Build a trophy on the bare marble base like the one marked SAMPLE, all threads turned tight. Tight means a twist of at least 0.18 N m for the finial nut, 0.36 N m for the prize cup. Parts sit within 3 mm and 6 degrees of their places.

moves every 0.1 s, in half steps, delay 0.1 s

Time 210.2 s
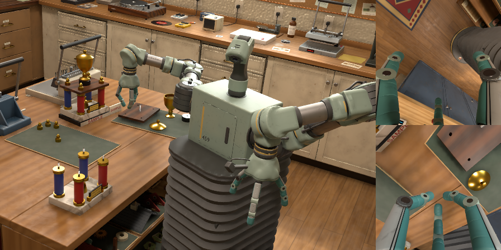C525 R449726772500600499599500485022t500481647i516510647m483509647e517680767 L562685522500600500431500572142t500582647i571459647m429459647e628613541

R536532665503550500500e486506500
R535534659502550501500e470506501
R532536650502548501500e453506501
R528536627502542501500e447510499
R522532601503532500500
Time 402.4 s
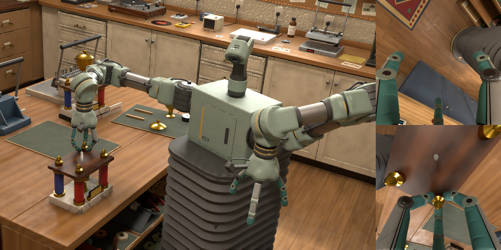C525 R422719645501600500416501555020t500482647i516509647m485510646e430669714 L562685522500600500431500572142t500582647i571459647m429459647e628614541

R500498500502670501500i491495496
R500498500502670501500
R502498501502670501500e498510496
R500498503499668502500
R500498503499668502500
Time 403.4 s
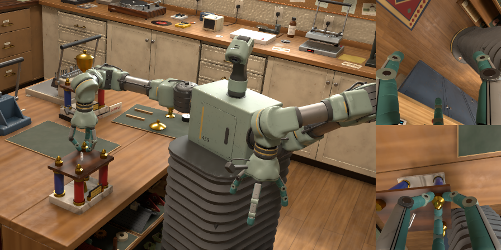C525 R422719645500600500594500533020t500482647i515510647m484509646e429675714 L562685522500600500431500572142t500582647i571459647m429459647e628614541

R500498503500670500500i493494496m507493496
R500498503500668500500
R502498501500668500500
R502498501500668500500
R502498501500668500500
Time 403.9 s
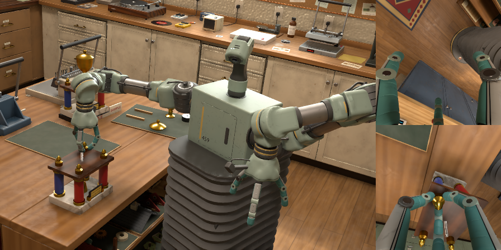C525 R422719645500600500571500429020t500483647i515510647m484510646e429678713 L562685522500600500431500572142t500582647i571459647m429459647e628614541

R500498503500668500500
R500498503500668500500
R502498501500670500500
R502496501500618500500t500504498i496497498m503496498
R502492501500526500500t500501500i499500500m499500500
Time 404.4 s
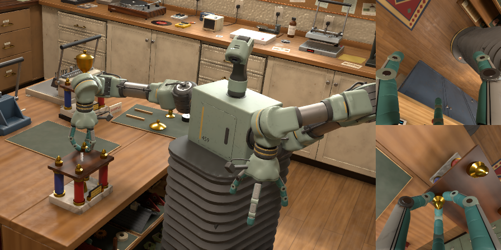C525 R422719645500600500468500405020t500483647i516509647m484510646e429683711 L562685522500600500431500572142t500582647i571459647m429459647e628614541

R502490504500436500500t500499500i501501500m498501500
R500490503500378500500t500497500i502502500m497501500
R500492503500354500500t500496500i503501500m497502500
R502496501500346500500t500495499i504502499m496502500
R502498501500344500500i503501499m498501500
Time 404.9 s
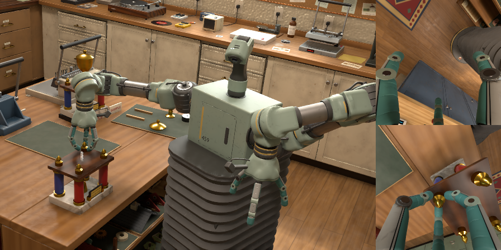C525 R422718645500600500503500400027t500479647i519512647m481511646e429681712 L562685522500600500431500572142t500582647i571459647m429459647e628614541

R502498501500344500500
R502498501500344500500t500499500m499500500
R503496500500344500500
R503496500500344500500
R502496501500344500500
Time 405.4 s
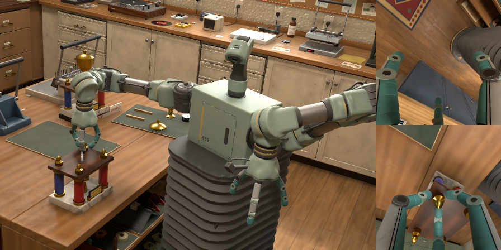C525 R422718645500600500592500461033t500476646i521513646m479512646e429677713 L562685522500600500431500572142t500582647i571459647m429459647e628614541

R502498501500342500500
R502498501500342500500
R502498501500342500500
R502496501500344500500
R502496501500344500500
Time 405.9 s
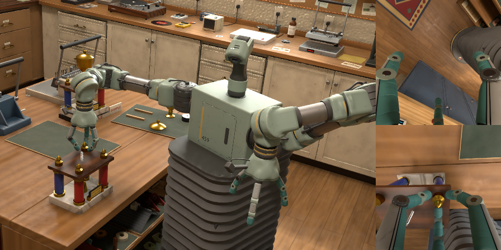C525 R422718645500600500580500560033t500476646i521513646m479512646e429674714 L562685522500600500431500572142t500582647i571459647m429459647e628614541

R502498501500344500500
R502498501500342500500
R502498501500342500500
R503498502500342500500
R502500501500344500500
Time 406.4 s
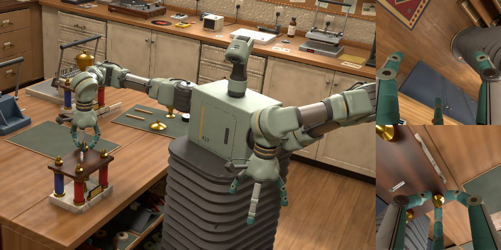C525 R422718645500600500489500599033t500476646i521513646m479512646e429671714 L562685522500600500431500572142t500582647i571459647m429459647e628614541

R502502501500344500500
R502504501500344500500
R502502501500342500500t500505500i497498500m504498500
R502502501500342500500
R502498501500368500500t500505500i497498500m504498500
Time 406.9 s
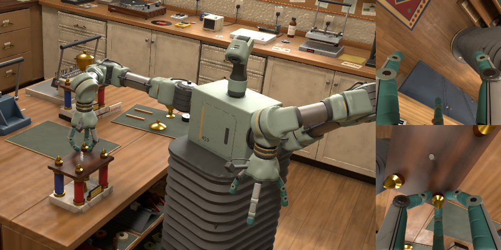C525 R422719645500600500409500541029t500478646i520512646m480511647e430669715 L562685522500600500431500572142t500582647i571459647m429459647e628614541

R502498501500412500500t500505500i497498500m504498500
Rt500499500i497498500m504498500
Ri496498500m504497500
Rt500499499i496498500m500500499
Rt500505499i497498499m504498498
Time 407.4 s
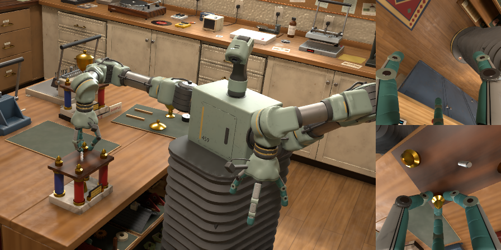C525 R422719645500600500400500494023t500479647i517510647m484509647e430668715 L562685522500600500431500572142t500582647i571459647m429459647e628614541

Rt500507498i495497497m506497497
R503498502500526500500t500505499i497498498m505498498
R503498502500574500500i496498498m505498498
R503498502500618500500t500505498i495497497m506497497e500500497
R502496501500648500500i494497497
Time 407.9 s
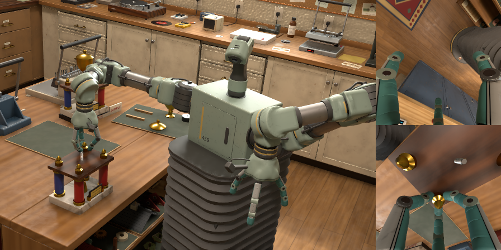C525 R422719645500600500400500505021t500481647i517510647m485509646e430668715 L562685522500600500431500572142t500582647i571459647m429459647e628614541

R502496501500660500500m505496498
R502496501500666500500
R503496500499668502500t500506498i493497497m505496497
R503498500499668502500i492497497m507496497
R503498500500668500500t500507497i491497496m508495496
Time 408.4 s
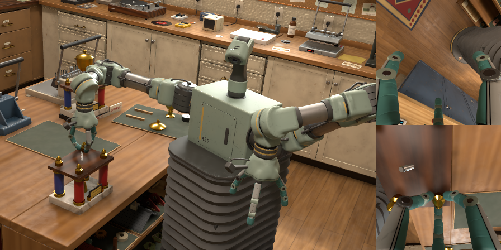C525 R423719645500600500462500593020t500481647i517509646m485509646e430670715 L562685522500600500431500572142t500582647i571459647m429459647e628614542

R502496501500668500500
R502496501500668500500
R502496501500668500500
R502496501502668501500
R503496502500668500500
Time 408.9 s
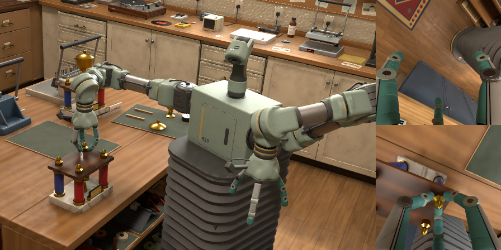C525 R423719645500600500566500575020t500482646i516510646m485508646e430673714 L562685522500600500431500572142t500582647i571459647m429459647e628614542

R502496501500668500500
R502496501500668500500
R502496501500666500500
R502496501501666498500
R502496501500666500500
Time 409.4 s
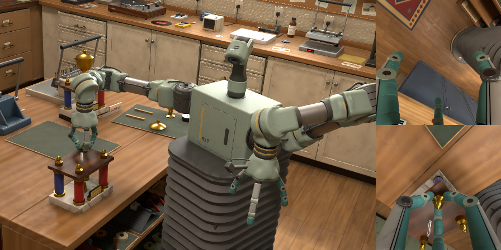C525 R422719645500600500597500475020t500482646i516510646m485508646e429676713 L562685522500600500431500572142t500582647i571459647m429459647e628614542

R502496501500668500500i493496497m509497496
R504494501500616500500t500503498i496498498m504498498
R504490501500522500500t500499500i501501500m499500500
R504488501500430500500t500498500i502502500m497500500
R503492500500372500500t500497500i502502500m497500500
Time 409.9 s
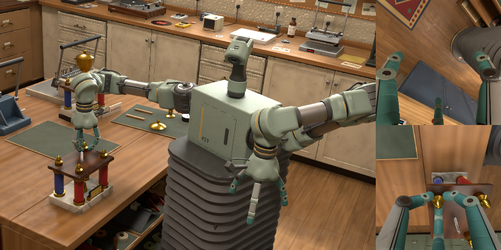C525 R423719645500600500555500416022t500480646i517510646m484509647e429679712 L561685522500600500431500572142t500582647i571459647m429459647e628614542

R502496501500348500500t500497500i503502500m497501500
R503502502500340500500t500497500i503502500m498502500
R502504504500336500500t500500501i497498500m504498500
R502502504500334500500t500500501i497498501m505498500
R502500501500360500500t500500499
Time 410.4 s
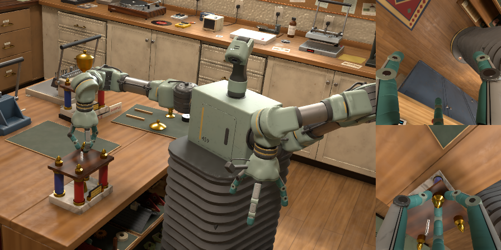C525 R423719645500600500600500501026t500477647i518511646m483510647e429676713 L562685522500600500431500572142t500582647i571459647m429459647e628614542

R502498501500408500500t500500499i496497500m500500499
Rt500502499i499499499m502499499
R502496501500482500500t500505499i495497497m506497497
Rt500508498i492494495m510495496
Rt500506499i493495497m508496497
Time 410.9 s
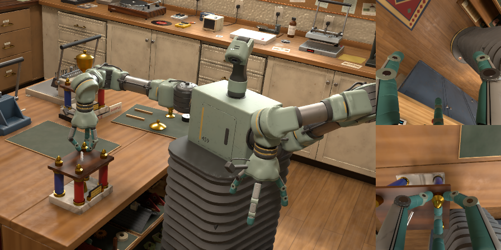C525 R423719645500600500587500550022t500479646i516510646m485509646e429674714 L562685522500600500431500572142t500582647i571459647m429459647e628614542

Rt500503499i495496498m506497498
Ri494496497m506496497
R502498501t500509496i487492493m514492493
Rt500517491i477487485m523487485
Rt500524487i471483478m530483477
Ri470483478m530483477
R502496501500522500500t500523487i470483478m531483476
R502496501500560500500t500523486i470482477m532482475
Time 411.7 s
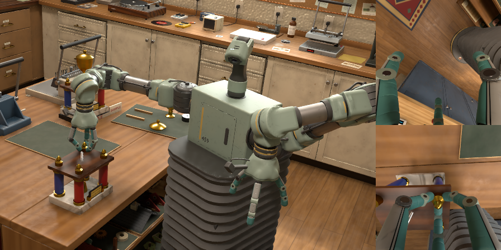C525 R423719645500600500586500550018t500482645i515509646m486508646e429674714 L562685522500600500431500572142t500582647i571459647m429459647e628614542

R502496501500576500500t500524486i469482476m532482474
R502496501500560500500i468483476
R502496501499534502500t500525485i466485475m531479473
Rt500527483i463484471m533477470
Rm532477470
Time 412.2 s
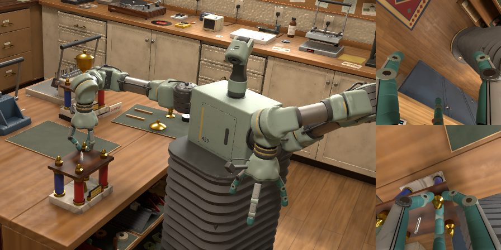C525 R423720645501600500598499519018t500482645i516507646m488510646e429675713 L562685522500600500431500572142t500582647i571459647m429459647e628614542

hold
R500494503500500500500i467479472m531476471
R500494503500516500500
R500494503500544500500
R500494503500554500500
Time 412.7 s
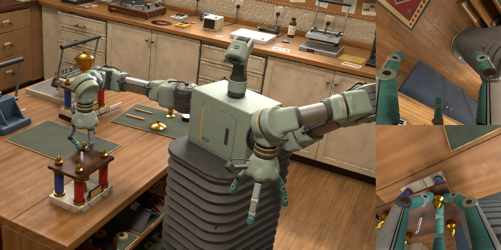C525 R423720645500600500599500516017t500482645i512511645m489510645e429675713 L562685522500600500431500572142t500582647i571459647m429459647e628614542

R500494503500544500500
Ri468479473m530475471
hold
hold
hold
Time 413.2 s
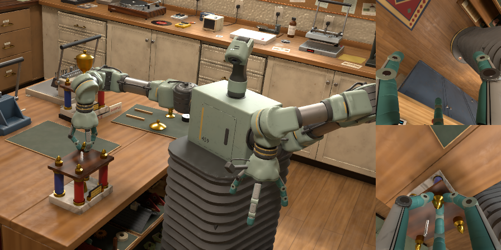C525 R423720645500600500600500492017t500482645i513510645m489510645e429676713 L562685522500600500431500572142t500582647i571459647m429459647e628614542

hold
R499494504500530500500
R499494504500554500500i468479473m529474471
R499494504500556500500
hold
hold
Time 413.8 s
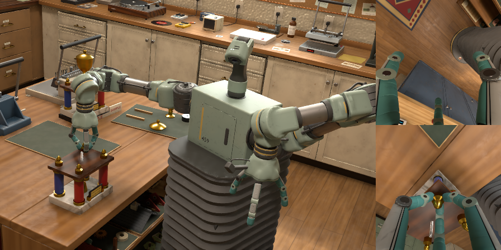C525 R423720645500600500596500473017t500482645i513510645m489510645e429677713 L562685522500600500431500572142t500582647i571459647m429459647e628614542

Rm528473471
hold
hold
R499494504500530500500m527472471
R499494504500554500500
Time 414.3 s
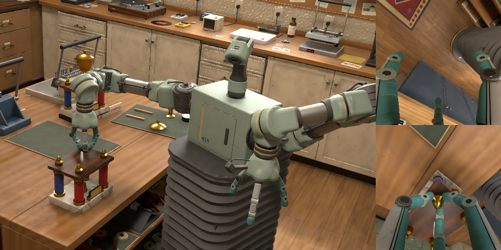C525 R423720645500600500594500466017t500482645i514509645m490510645e429677713 L562685521500600500431500572142t500582647i571459647m429459647e628614542

R499494504500556500500
Ri468481474m527471471
hold
Rt501528482i469484475m525470471
hold
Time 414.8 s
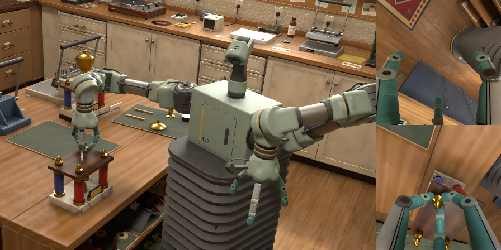C525 R423720645500600500583499444014t500483645i513507645m491510645e429678713 L562685522500600500431500572142t500582647i571459647m429459647e628614542

Rt501527483i468485475
R499494504502504501500
R499494504502512501500
R499494504500520500500t501528482m525468470
R499494504500520500500
Rt501522488i474488483m523475478
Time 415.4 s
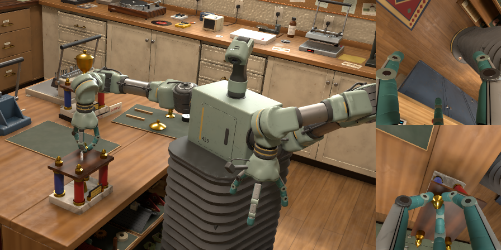C525 R423720645500600500580500440016t500481645i514507645m490510645e429678713 L562685521500600500431500572142t500582647i571459647m429459647e628614542

R499492504t500508497i490496496m508492495
Rt500499500i500501500m499500500
R499492504t500497500i503501500m498502500
Rt500496500i503501500m497501500
Rt500496500i503501499m497501499
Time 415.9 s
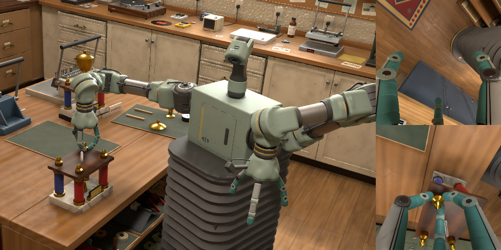C525 R423719645500600500576500435021t500480645i515510646m488513646e429678713 L562685522500600500431500572142t500582647i571459647m429459647e628614542

Ri502500499
Rt500501500i502500499m499499499
Ri501500500
Rm500499500e498492499 Le495494497
R503490502e498486499 L502492501e495488497
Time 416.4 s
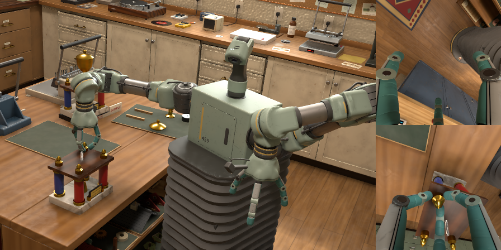C525 R422719645500600500576500435026t500478645i519510645m485513645e429678713 L562685522500600500431500572142t500582647i571459647m429459647e628614542

R502478501m501500500e498476499 L502480501e495478497
R502462501e500464497 L502464501e497464498
R502448501i501500500m499500500e498452496 L503448502e496452499
R502434501t500498501i502502501m495500501e498442496 L503432502e496440502
R502430501t500497501i503502501m494500501e498438496 L503428502e496436502
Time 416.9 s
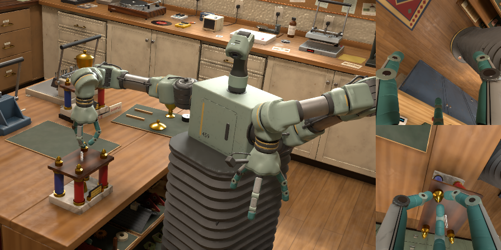C525 R423713645500600500576500435026t500478645i519510646m485513646e429673713 L562680522500600500431500572142t500582647i571459647m429459647e628610542

R502432501m495500501e498440496 L502432501e496436499
R502436501e498440496 L502438501e495438497
R503436500m498500500e498440496 L502438501e495438497
R503436500t500499500e498438496 L502438501e497438498
R503438502e500440497 L502438501e497440498
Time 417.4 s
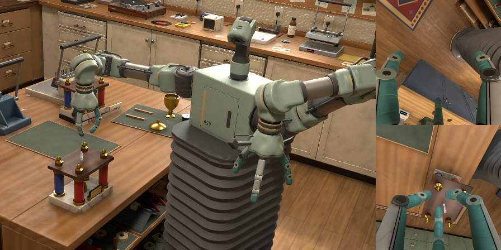C525 R422701645500600500576500435033t500475646i521512646m479513646e429661713 L562667522500600500431500572142t500582647i571459647m429459647e628597542

R503440502e500442497 L503438502e497440498
R503438502e500442497 L503438502e497440498
R502438501e500442497 L503438502e497440498
R502440501e498442496 L502440501e495440497
R502440501e500442497 L502442501e495440497
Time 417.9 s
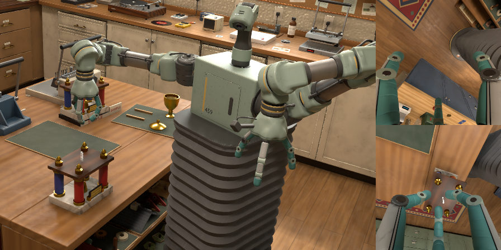C525 R423689645500600500576500435034t500475646i521512646m478513646e429649713 L562655522500600500431500572142t500582647i571459647m429459647e628586542

R502446501e500444497 L502446501e495442494
R502456501e500450500 L502458501e496450492
L503474502e496468492
hold
hold
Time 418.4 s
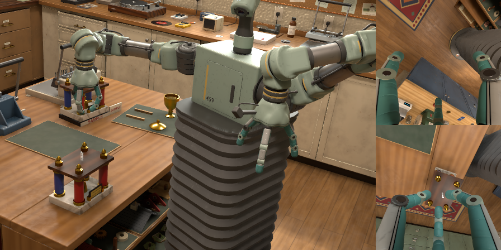C525 R423681645500600500576500435034t500475646i521512646m478513646e429639713 L562647522500600500431500572142t500582647i571459647m429459647e628576542

hold
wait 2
B500500493
B499501480
L502496501 B499501464
B498502450
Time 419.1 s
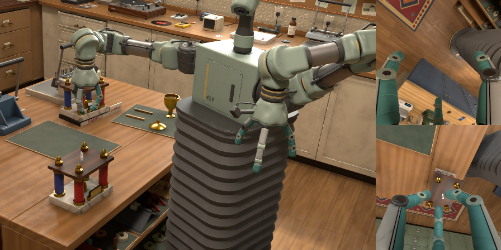C525 R423681648500600500575500434034t500475646i521512646m478513646e431639716 L559647522500600500432500574142t500582647i571459647m429459647e626575540

B498502439
B498502430
B498502426
B498502425
B498503428
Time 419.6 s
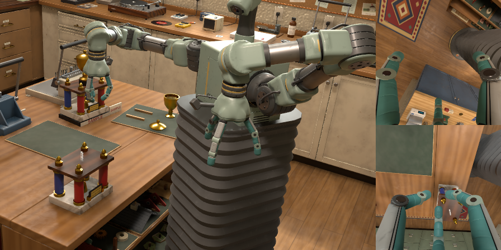C525 R428681678500600500558500419034t500475646i521512646m478513646e451639742 L533647524500600500450500587142t500582647i571459647m429459647e603575527

B498502434
B498502444
B498501458
B499501473
B500500488
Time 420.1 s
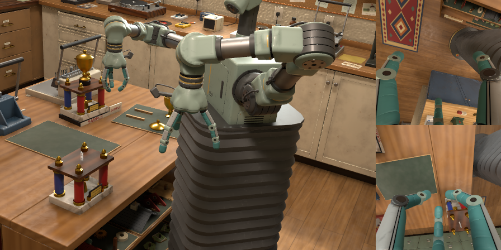C525 R440681705500600500539500408034t500475646i521512646m478513646e477639763 L509647532500600500470500595142t500582647i571459647m429459647e578575520

hold
hold
hold
hold
hold
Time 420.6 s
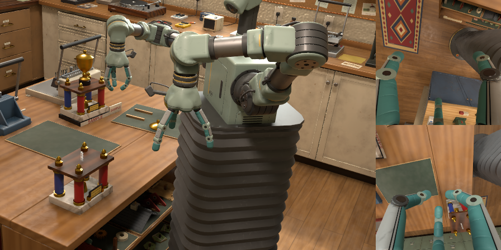C525 R442681707500600500537500407034t500475646i521512646m478513646e479639764 L507647533500600500472500596142t500582647i571459647m429459647e575575520

hold
hold
hold
R514478515t500495500i505503500m496502500
R527460534t500487500i512507500m488506500
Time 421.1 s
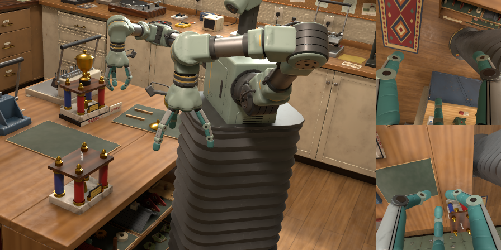C525 R442680707500600500537500407034t500474646i522512646m478513646e479639764 L507647533500600500472500596142t500582647i571459647m429459647e575575520

R550450567500502500500t500485500i514508500m486507500
R571456597t500489500
R590470619500504500500
R599484633
R605492640500504500500m499501500
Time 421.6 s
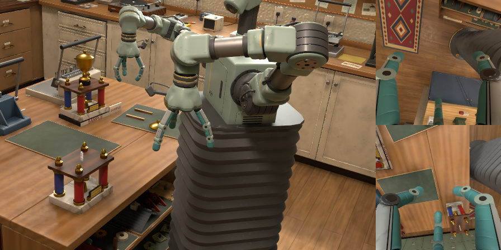C525 R453673722500600500536500407067t500458646i536521647m464520646e492634773 L507647533500600500472500596142t500582647i571459647m429459647e575575520

R605496642500504500500
R608500642500504500500e693474538
R606506641500504500500e690478521
R604526637500504500500e679490506
R600550632
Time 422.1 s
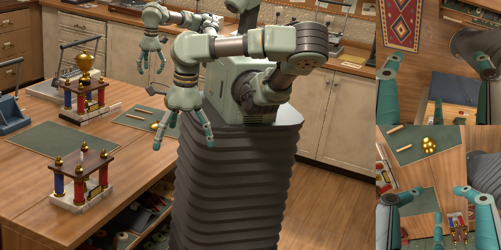C525 R473674750500600499534499406068t500458646i536521647m464521646e529629784 L507647533500600500472500596142t500582647i571459647m429459647e575575520

R593576624503504500500
R588594618
R584604613502504501500
R584608610e595530476
R584610610502504501500e582538477
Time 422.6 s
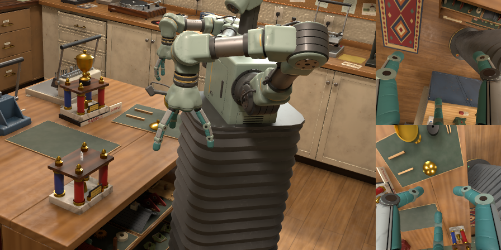C525 R490690773500600500532500405068t500458646i536521647m464521646e558630781 L507647533500600500472500596142t500582647i571459647m429459647e575575520

R584612610e569542478 Le500500500
R584612610e557544479
R584612610500504500500e541546483
R583614608e533548484
R580616605e522558486
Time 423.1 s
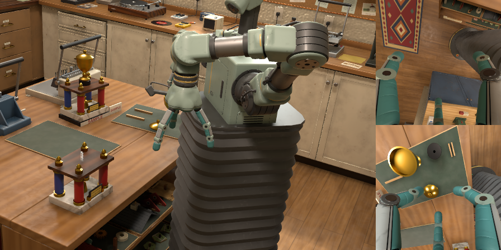C525 R505712795500600499530499405068t500458646i536521647m464521646e571638777 L507647533500600500472500596142t500582647i571459647m429459647e575575520

R573622595503502500500
R561628580503502500500
R545620558
R530600538
R518564520
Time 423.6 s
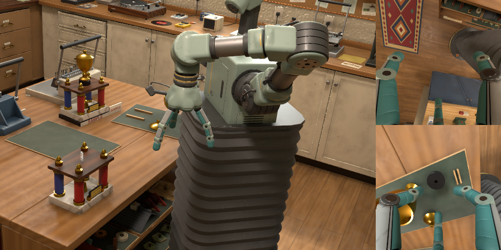C525 R517736811500600499528499404068t500458646i536521647m464521646e572650775 L507647533500600500472500596142t500582647i571459647m429459647e575575520

R509534509
hold
hold
hold
hold
R502512501
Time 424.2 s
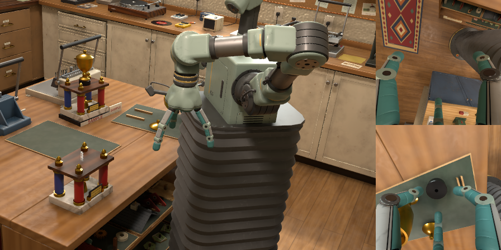C525 R519742813500600500528500404068t500458646i536521647m464521646e570655775 L507647533500600500472500596142t500582647i571459647m429459647e575575520

R499526504e493524495
R500542507
R498548506t500504500i496498500m503498500
R499550504t500511500i490494500m510494500
R500544503t500508499i490494498m510494498
